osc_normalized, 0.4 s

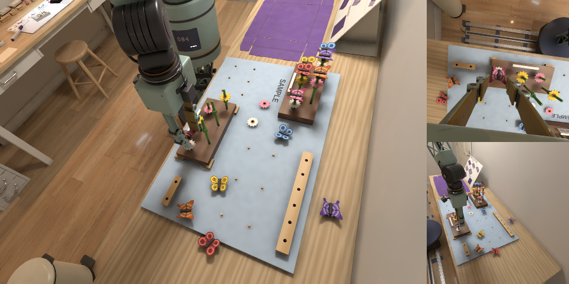R 789 127 965, 0 0 -100, -94 34 0, 52. Base. Camera 1179 317 1531, -53 -17 -83, -7 99 -15

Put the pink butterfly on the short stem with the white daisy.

[0.000, 0.000, -0.058, 0.000, 0.000, 0.000, 0.44, 0.000, 0.000, 0.000]
